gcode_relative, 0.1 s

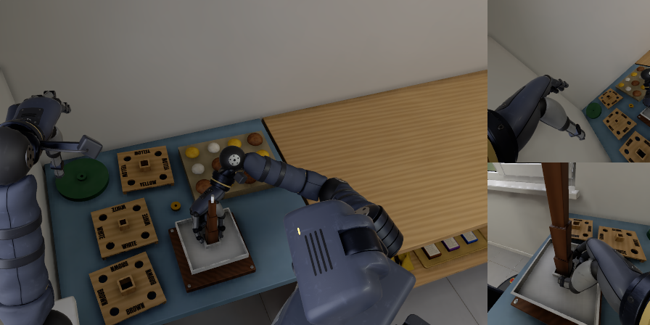R 433 -119 78, -51 31 -80, 48 88 3, 24, tips 16 19 124, 14 71 125, 7 45 63, -10 43 56, -22 42 51. L 550 140 594, 24 -24 -94, -67 67 -34, 96, tips 15 12 123, 21 -106 124, 4 -106 125, -13 -107 122, -28 -104 102. Base. Camera -2 390 1199, 36 -53 -77, -78 -63 7

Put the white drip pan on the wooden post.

T1 G91 G1 X-0.7 Y0.2 Z-4.8 A0.0 B0.0 C0.0 S8.6
